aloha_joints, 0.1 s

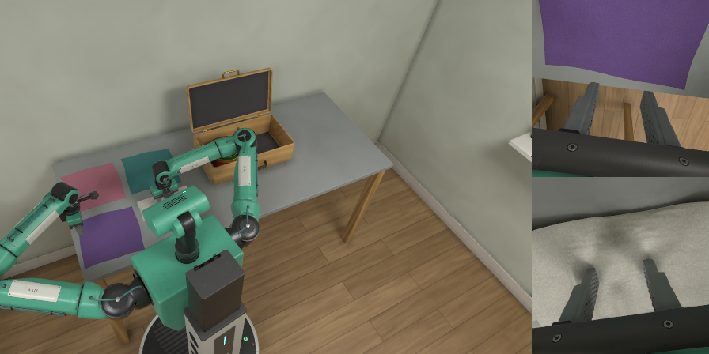R joints 109 37 -108 118 -80 77 -96, 490 -128 815, 1 0 -100, -12 -99 0, 48. L joints 110 55 -94 118 106 -95 -37, 484 241 918, 0 -1 -100, -98 20 0, 44. Torso joints 442. Base. Camera -577 311 2293, 48 -46 -75, -60 -79 11
[1.928, 0.953, -1.642, 2.067, 1.857, -1.659, -0.650, 0.40, 1.902, 0.646, -1.893, 2.055, -1.399, 1.348, -1.676, 0.43, 0.442, 0.000, 0.000, 0.000]

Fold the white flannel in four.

[1.929, 0.953, -1.642, 2.067, 1.858, -1.659, -0.649, 0.40, 1.915, 0.649, -1.881, 2.055, -1.383, 1.362, -1.679, 0.46, 0.442, 0.000, 0.000, 0.000]
